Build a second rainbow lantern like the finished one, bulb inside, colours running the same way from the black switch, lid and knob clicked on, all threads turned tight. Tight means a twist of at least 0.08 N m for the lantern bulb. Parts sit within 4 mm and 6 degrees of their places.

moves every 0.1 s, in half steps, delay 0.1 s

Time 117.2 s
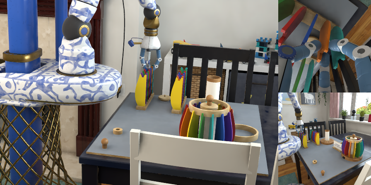C517 R514621741500600500518500598013t500486647i513508647m487507647e472497709

Rt500501500i495497500m505497500
Ri494496499m500499499
Ri494496499
Rt500509496i492495495m509494495
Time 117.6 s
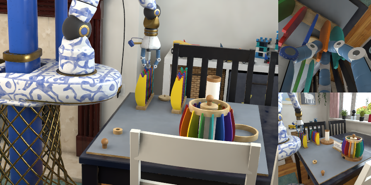C517 R514621740500600500518500598006t500487647i508506648m491506647e472497709

R500498500t500521489i479487483m524486484
R500470500t500530480i469480468m534480470
R498436500t500532477i467479464m535479465
R498404500
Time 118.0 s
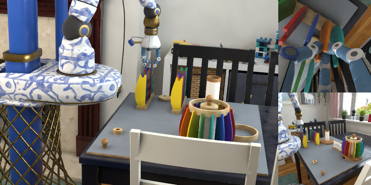C517 R514618740500600500518500598000t500489647i505504646m495504645e470496708

R500384500
R502376500i467479465
R505378495500496500500
R523404478500480502500
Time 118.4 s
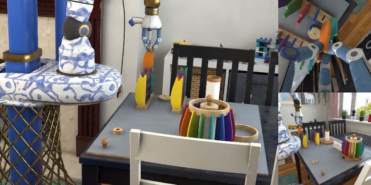C517 R514595740501600500519499598000t500490646i505504646m495504645e459490698

R545434456498464502500
R570466434498446500500
R584484416500434500500
R591494410500428500500
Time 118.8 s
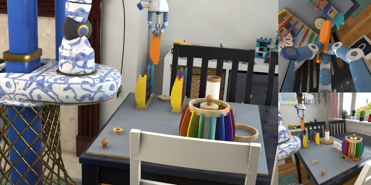C517 R523579732500600500494500600000t500490646i505504646m495504645e456489694

R593496410500426498500
R591496410498426498500
R591496410498428498500
R591496408498426498500
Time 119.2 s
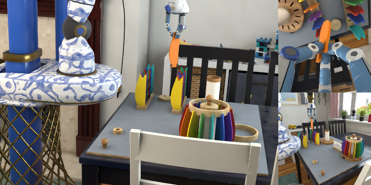C517 R541577713499600501444499583000t500490646i505504646m495504645e467492693

R591496408501426496500e565526488
R591498410501426496500
R590502414498428498500
R573510429498442498500
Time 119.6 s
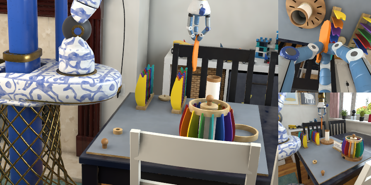C517 R561576694499600501410499543000t500490646i505504646m495504645e482497691

R553518445500456498500e548532442
R543520457500464498500e538532408
R536538460501472496500e533534405
R525574474501482496500e525532434
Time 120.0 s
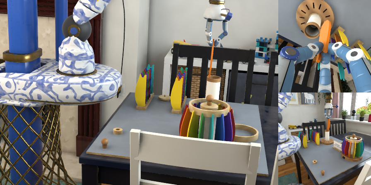C517 R573579681498600500400498508000t500490646i505504646m495504645e494506678

R512602492e523528466
R504610499e521526476
R500598500e519526477
R500580502500500498500e515522485
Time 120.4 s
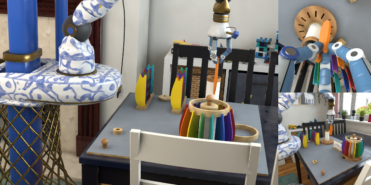C517 R577597678499600500400499500000t500490646i505504646m495504645e500513668

R498554502
R498526502
hold
hold
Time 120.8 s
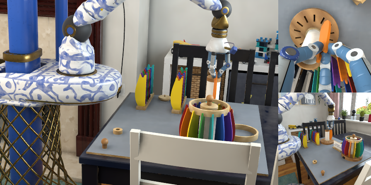C517 R577609678500600500400500499000t500490646i505504646m495504645e502516666

hold
hold
R507516497
R511528496500498500500
R509530498
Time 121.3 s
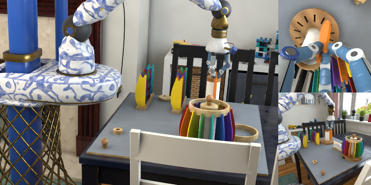C517 R577610678500600500400500499000t500490646i505504646m495504645e503517666

R502522498
R498518500
R498520500
R500522500
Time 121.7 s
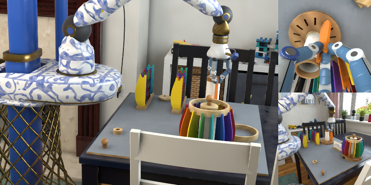C517 R578615677500600500400500499000t500490646i505504646m495504645e505520665

R500524500
R500516500
hold
Rt500530478m533479466
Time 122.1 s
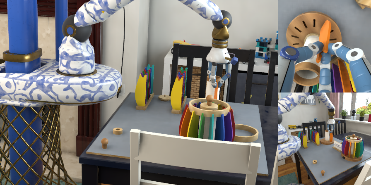C517 R578618677500600500400500498000t500490646i505504646m495504645e506521665

hold
Rt500524485i473483476m527483477
R498504500t500509496i490494494m510494494
Rt500499500i501500500m499500500
R496504499t500499500i501500500m499500500
Rt500499499i501500499m499500499e498498491
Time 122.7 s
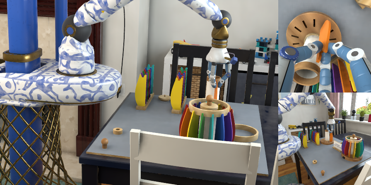C517 R578618677500600500400500498004t500487647i507506647m493506646e506521665

R498502500t500499499i501500499m499501499
R496498499t500495499i505503499m495503499e496498489
R496492501t500493500i508503501m493503501e493496493
R498482500i507503501m493503501
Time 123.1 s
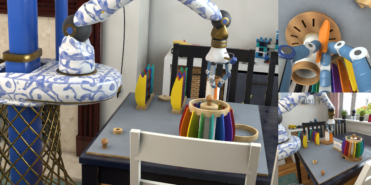C517 R577618677500600500400500499010t500484646i509507646m491507645e505521663

R500460500t500499500
R495438503500504500500t500501500i503501500
R474432519500520500500
R448442537500538502500i501500500
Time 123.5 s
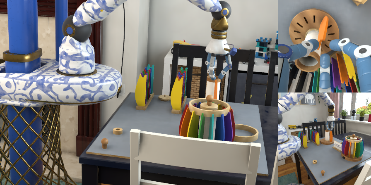C517 R576608678501600500400501501020t500481646i515509646m485510646e502517663

R422464556500558502500
R405482567500572502500m499500500
R398494574500578502500
R396498575502580502500e429446560
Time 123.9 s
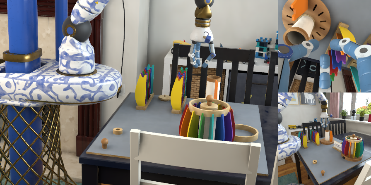C517 R560601690501600499410501544021t500481646i516509647m484510646e490504671

R396504575502580502500
R396510575501580504500
R396518573501580504500
R398524574502578502500
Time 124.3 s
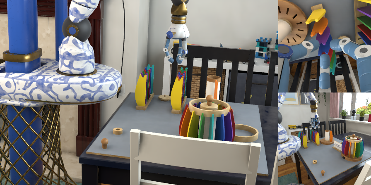C517 R538601706501600500449501586021t500481646i516509647m484510646e476494682

R396528573502580502500
R400528572502576502500
R417524559502564502500
R436520545500548502500
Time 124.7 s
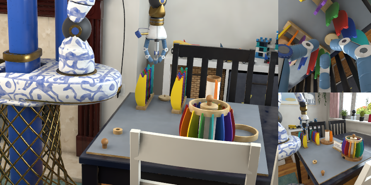C517 R517606721501600500502500600021t500481646i516509647m484510646e465491689

R464514526500526502500
R488506510502510502500
R498504500502502502500
hold
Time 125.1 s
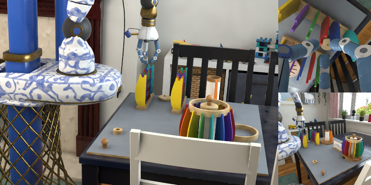C517 R511608725501600500519500598021t500481646i516509647m484510646e463490691

R500506500
R502518500
R502534500
R500542500
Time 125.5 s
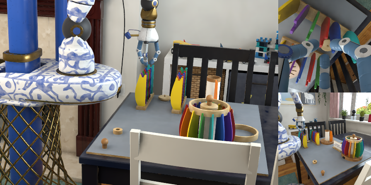C517 R511610725500600500519500598021t500481646i516509647m484510646e464490691

R500542500
R500540500
R500536500
R500524500
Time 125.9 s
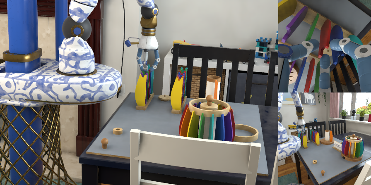C517 R511619725500600500518500598021t500481646i516509647m484510646e471493693

hold
hold
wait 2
Rt500502500i498499500m501499500
Rt500505500i496498500m503498500
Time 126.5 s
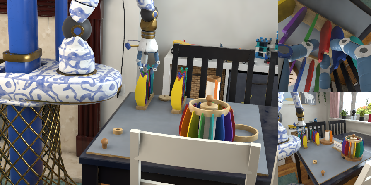C517 R511621725500600500519500598021t500481646i516509647m484510646e473494694

Ri496497500
Rt500505500i496497500m503498500
Rt500505500i496497500m503498500
Rt500505500i495498500m503498500
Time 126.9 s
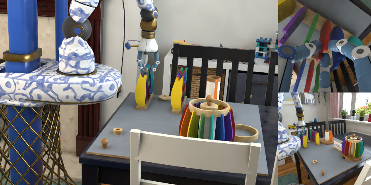C517 R511621725500600500519500598012t500486646i512507647m487508646e473494694

Rt500499500i499500500m504498501
R500504502m504497500
Rm505497499
R500498500m503498499
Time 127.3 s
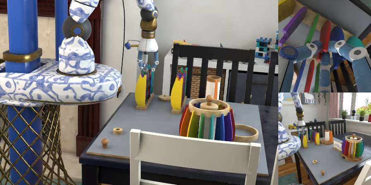C517 R511621725500600500518500598008t500487647i510507647m490506647e473494694

R500470500t500513493i485490490m514491491
R500436500t500525485i472483477m525484479
R500406500t500532478i466480467m532480468
R500388500m532480467
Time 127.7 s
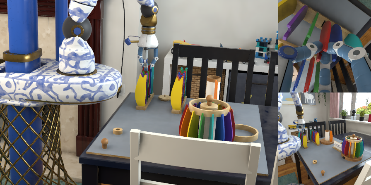C517 R511614725500600500519500598001t500489646i506504644m495504645e468491692

R500380500t500529479
R505382497500496502500t500528480
R523404484500486502500
R545430466500472502500
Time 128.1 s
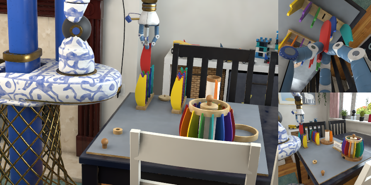C517 R511589725501600500518500598000t500490645i505505644m495505645e450487689

R572462447500456502500
R591484430500442500500
R603494422500436500500
R601496422500436498500
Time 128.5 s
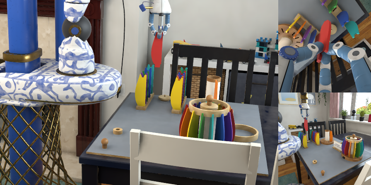C517 R525579715500600500488499599000t500490645i505505644m495505645e454488688

R601496422498436498500
R600494424498438498500
R603496422498436498500
R601496422501436496500
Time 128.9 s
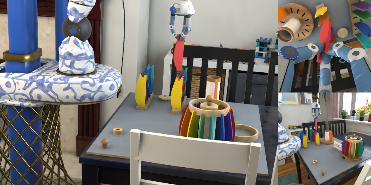C517 R548577697499600500440499580000t500490645i505505644m495505645e474494682

R596498425501440496500
R586502433501446496500
R564516451498460498500
R538536471498476498500
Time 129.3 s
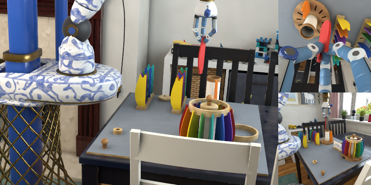C517 R565576684499600501415499552000t500490645i505505644m495505645e486500677

R517570487498490498500
R505600497
R502612500
R500602500
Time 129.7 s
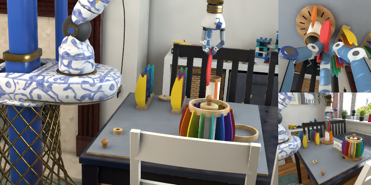C517 R570589680499600500409499542000t500490645i505505644m495504645e493506674

R498584500
R498566500
R500538502
hold
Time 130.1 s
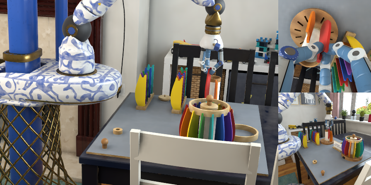C517 R570607680499600500409499542000t500490645i505505644m495504645e498510673

hold
hold
hold
hold
R505516497
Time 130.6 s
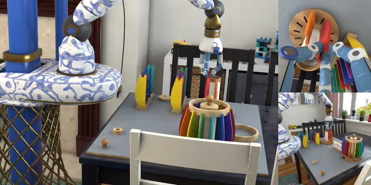C517 R570609680500600500409500542000t500490645i505505644m495504645e498510673

R509528496
R507530497500498500500
R500522500
R498518500
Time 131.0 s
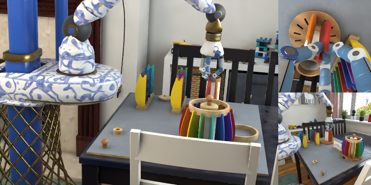C517 R572613679499600500409500542000t500490645i505505644m495504645e501513672

R500518500
R500522500
R500524500
R500518498
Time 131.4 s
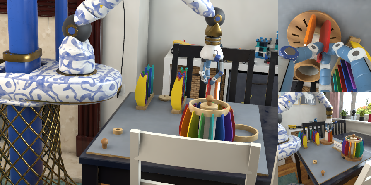C517 R571617679499600500409500542000t500490645i505505644m495504645e502514672

hold
hold
hold
R498506500t500515491i482489487m518488486
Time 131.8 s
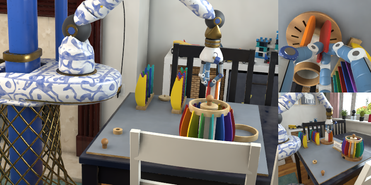C517 R571618679500600500409500542000t500490645i505505644m495505645e503515672

R498506502t500501500i499500500m501500500
R498506502t500499500i501500500m499500500
R498506502t500499500i501501500m499501500
R496502501t500499499i501500499m499500499
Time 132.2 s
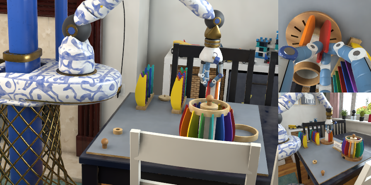C517 R571619679500600500409500542003t500488646i506506645m493506646e502515672

R496498501t500498499i501501499m499501499
R498492500t500494500i506502500m494503500
R498482500t500493500i507502501m493503501
R498458500t500496501i507502502m493502501
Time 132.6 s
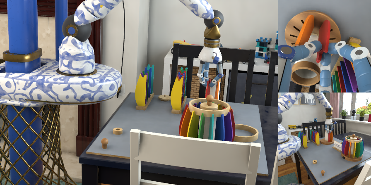C517 R571618680500600500409500542009t500485645i509507644m491507645e502514672

R493436503500504500500t500500501m496501501
R471432515500518500500
R441444529500534500500t500501500
R412464544500552502500m499500500
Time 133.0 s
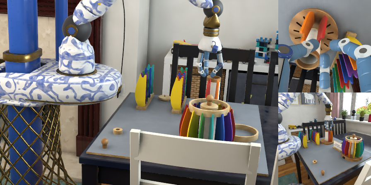C517 R568606681500600500412500547019t500481647i515509646m485509646e496508673

R394484553502564502500
R385498555502570502500
R383504555500572502500
R383512557499572504500
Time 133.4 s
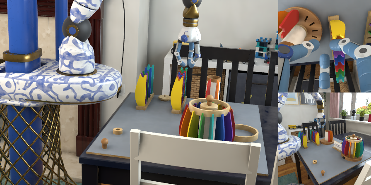C517 R548601691501600500439500579020t500482646i515509646m484509646e479496680

R383518557501572504500
R383526555502570502500
R388528552502566502500
R406526545502556502500
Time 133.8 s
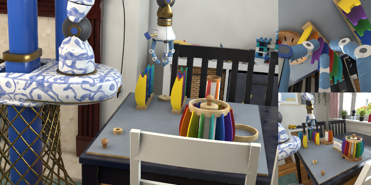C517 R523604703501600500486500599020t500482646i515509646m484509646e463490686

R430522533499544504500
R462514519499524504500
R486508508502508502500
hold
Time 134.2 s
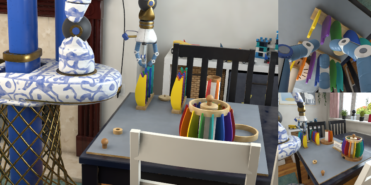C517 R508608710500600499518501598020t500482646i515509646m484509646e455488688

hold
R500518500
R500534500
R500544500
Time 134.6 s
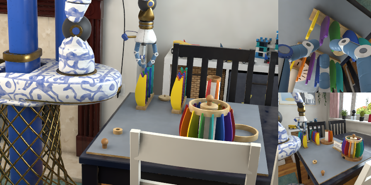C517 R508609710500600500518500598020t500482646i515509646m484509646e456488688

R498542500
R500540502
R500536502
R500524500
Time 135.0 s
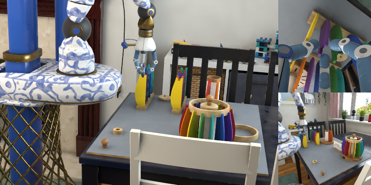C517 R508618710500600500518500598020t500482646i515509646m484509646e465490689

hold
hold
hold
hold
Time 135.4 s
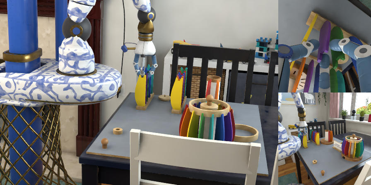C517 R508620710500600500518500598020t500482646i515509646m484509646e467491690

Rt500505500i496498500m504498500
R500504500
Rt500505500i496498500m504498500
Rt500505500i496497500m504498500
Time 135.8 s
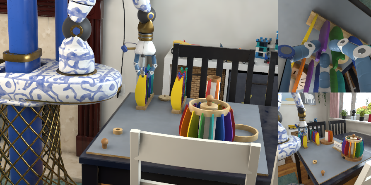C517 R508621710500600500518500598014t500485646i513508646m486508646e467491690

Rt500505500i496497500m504498500
Rt500499500i498498500m504497500
Ri501500500m504497500
Rt500499499m505496499
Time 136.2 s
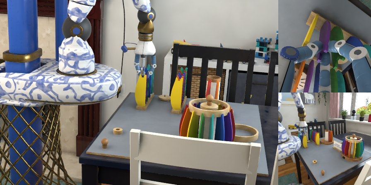C517 R508621710500600500518500598008t500488647i510507647m490507647e467491690

Rt500508497i492495496m507495496
R500496500t500521489i477486484m520488485
R500470502t500530480i467481470m529482471
R500436502t500531478i468480468m531480467
